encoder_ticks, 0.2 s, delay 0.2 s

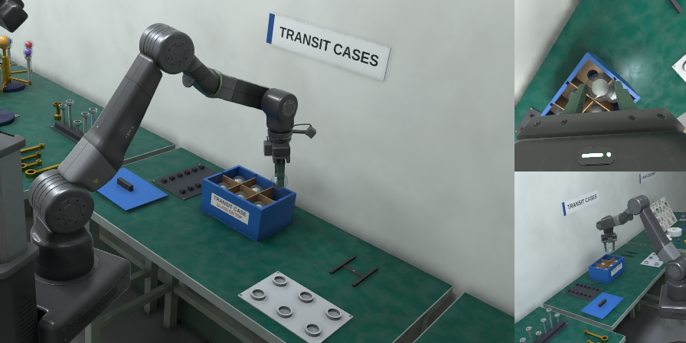R joints 29 44 65 -4 65 36, 560 -364 966, 5 -10 -99, -89 -45 0, 49. Torso joints 428. Base. Camera -908 -827 1729, 84 31 -44, 39 -91 11
2373,2554,2786,2000,2792,2461,49,428,0,0,2048

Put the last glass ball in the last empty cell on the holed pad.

2352,2571,2771,2000,2789,2482,43,428,0,0,2048
